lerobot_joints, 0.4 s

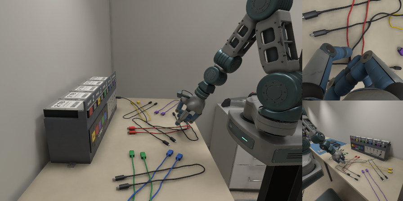R joints -66 131 15 143 -17 -3 58, 368 -118 61, 44 -24 -86, -48 -88 -1, 8, tips 0 -14 157, -23 0 96, 0 13 157, 16 0 126. Torso joints 580. Base. Camera 574 665 434, -9 -94 -33, -100 8 3
{"j1.pos": -66.5, "j2.pos": 130.5, "j3.pos": 14.9, "j4.pos": 142.7, "j5.pos": -17.2, "j6.pos": -2.6, "j7.pos": 57.7, "grip.pos": 5, "thumb_x.pos": 0.0, "thumb_y.pos": -13.7, "thumb_z.pos": 157.3, "index_x.pos": -22.9, "index_y.pos": 0.0, "index_z.pos": 95.8, "middle_x.pos": 0.0, "middle_y.pos": 13.3, "middle_z.pos": 156.6, "ring_x.pos": 15.9, "ring_y.pos": 0.0, "ring_z.pos": 125.5, "t1.pos": 579.6, "forward.pos": 0.0, "left.pos": 0.0, "turn_left.pos": 0.0}

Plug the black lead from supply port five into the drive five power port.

{"j1.pos": -62.9, "j2.pos": 126.1, "j3.pos": 24.2, "j4.pos": 136.3, "j5.pos": -17.5, "j6.pos": -4.8, "j7.pos": 55.6, "grip.pos": 5, "thumb_x.pos": 0.0, "thumb_y.pos": -13.9, "thumb_z.pos": 157.4, "index_x.pos": -23.7, "index_y.pos": 0.0, "index_z.pos": 97.1, "middle_x.pos": 0.0, "middle_y.pos": 14.0, "middle_z.pos": 156.9, "ring_x.pos": 20.4, "ring_y.pos": 0.0, "ring_z.pos": 120.2, "t1.pos": 579.6, "forward.pos": -0.1, "left.pos": 0.0, "turn_left.pos": 0.0}
